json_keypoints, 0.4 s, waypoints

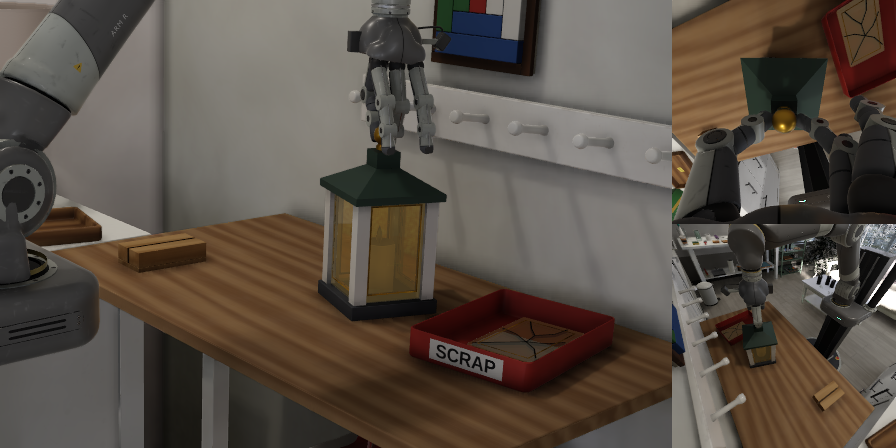R 699 1 281, 0 0 -100, -38 -93 0, 27, tips 0 -26 175, 30 95 176, 0 24 178, -30 94 176. Camera -472 -1190 561, 65 72 -25, 75 -66 4
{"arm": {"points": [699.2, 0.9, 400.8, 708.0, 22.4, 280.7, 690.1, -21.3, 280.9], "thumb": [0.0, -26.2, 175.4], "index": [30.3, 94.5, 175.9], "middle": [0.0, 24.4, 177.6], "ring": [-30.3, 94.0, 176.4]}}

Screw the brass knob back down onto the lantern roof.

{"arm": {"points": [700.1, 1.1, 401.6, 715.7, 6.4, 281.7, 685.4, -4.4, 281.6], "thumb": [0.0, -12.3, 170.5], "index": [30.3, 95.1, 175.9], "middle": [0.0, 4.1, 170.5], "ring": [-30.3, 94.1, 176.3]}}
